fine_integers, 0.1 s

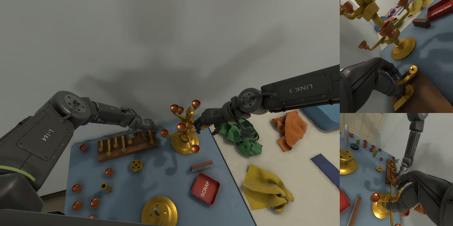R 434 -101 288, 0 0 -100, 14 99 0, 40, tips 13 13 104, 20 66 106, 5 66 105, -9 34 56, -18 33 50. L 532 145 56, -1 0 -100, -37 93 0, 18, tips 12 -24 104, 20 -55 105, 6 -55 105, -8 -34 56, -18 -32 50. Base. Head 5 53. Camera 129 6 793, 60 5 -80, 9 -100 0
43394,-10053,28810,-2278,-31291,-21,4032,1314,1278,10448,1968,6567,10573,482,6574,10541,-861,3354,5554,-1816,3313,4988,53150,14480,5581,5863,-30809,-37,1816,1242,-2406,10445,2006,-5494,10497,557,-5470,10536,-811,-3359,5562,-1769,-3247,4959,0,0,0,879,9240

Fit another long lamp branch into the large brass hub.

43381,-10050,28806,-2281,-31277,-31,3990,1324,1332,10448,1972,6571,10571,479,6580,10538,-865,3345,5547,-1796,3315,4999,53153,14516,4199,5883,-30820,-51,1841,1252,-2386,10448,2004,-5500,10496,555,-5476,10533,-819,-3339,5504,-1749,-3249,4968,7,3,-1,852,9237
